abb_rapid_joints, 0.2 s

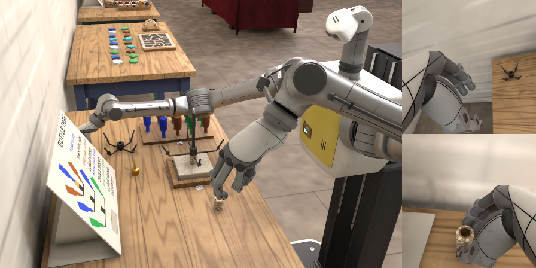R joints 56 34 -27 51 54 -52 35, 891 -329 787, 12 45 -88, 96 -26 0, 35, tips 14 24 134, 26 76 135, 7 75 135, -11 43 72. L joints 100 102 -72 109 -89 80 -120, 529 384 1127, 7 -16 -98, -91 -43 0, 43, tips 14 -21 134, 26 -80 136, 7 -80 135, -11 -44 71. Torso joints 595. Base. Camera 737 971 1577, -21 -85 -48, -97 23 1
T_ROB_R: MoveAbsJ [56.4,34.5,-27.4,50.5,54.5,-51.8,34.9], vmax, fine, tool0;
T_ROB_R: g_MoveTo 35.1;
T_ROB_R: Set_thumb [14.2,24.1,133.8];
T_ROB_R: Set_index [25.6,75.5,135.3];
T_ROB_R: Set_middle [6.8,75.4,135.2];
T_ROB_R: Set_ring [-10.8,43.4,71.9];
T_ROB_L: MoveAbsJ [100.4,101.6,-71.6,109.2,-89.5,80.1,-119.6], vmax, fine, tool0;
T_ROB_L: g_MoveTo 42.9;
T_ROB_L: Set_thumb [13.7,-21.1,134.1];
T_ROB_L: Set_index [25.7,-80.4,135.6];
T_ROB_L: Set_middle [7.1,-80.1,134.8];
T_ROB_L: Set_ring [-10.6,-43.6,70.9];
Set_torso [594.8];
Set_base [0.0,0.0,0.0];

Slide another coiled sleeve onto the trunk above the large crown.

T_ROB_R: MoveAbsJ [56.2,34.3,-27.5,50.6,54.1,-51.6,35.1], vmax, fine, tool0;
T_ROB_R: g_MoveTo 28.2;
T_ROB_R: Set_thumb [14.3,27.1,133.8];
T_ROB_R: Set_index [25.6,70.5,135.3];
T_ROB_R: Set_middle [6.8,70.4,135.2];
T_ROB_R: Set_ring [-10.8,43.4,72.2];
T_ROB_L: Set_thumb [13.2,-21.0,134.1];
T_ROB_L: Set_ring [-10.6,-43.9,70.5];
